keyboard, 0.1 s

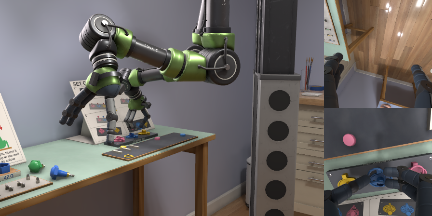R -108 387 1807, 0 100 -1, -68 0 -74, 22, tips 0 -22 129, 12 17 131, -12 18 131. L -176 207 970, -33 93 -13, 79 20 -58, 126, tips 0 75 145, 12 -74 147, -12 -74 147. Base. Camera 1264, 0 16 99, 100 0 0

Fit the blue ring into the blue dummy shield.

R> a4 f6 w1 q2 x15
